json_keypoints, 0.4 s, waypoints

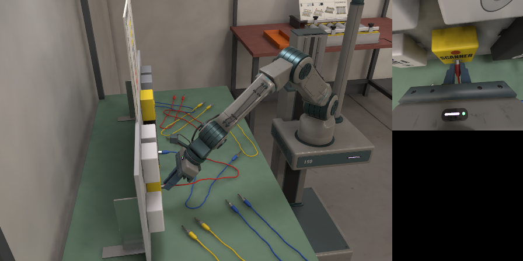R 394 -646 101, 0 -65 -76, -100 0 0, 13. Base. Camera 1258 -647 821, -85 9 -52, 12 99 -2
{"arm": {"points": [393.4, -567.6, 192.0, 409.9, -645.8, 101.0, 377.3, -645.8, 100.9]}, "base": [0.0, 0.0, 0.000]}

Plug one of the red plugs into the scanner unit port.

{"arm": {"points": [391.0, -563.8, 188.6, 401.9, -643.5, 99.0, 381.9, -643.6, 98.9]}, "base": [0.2, 0.0, -0.003]}
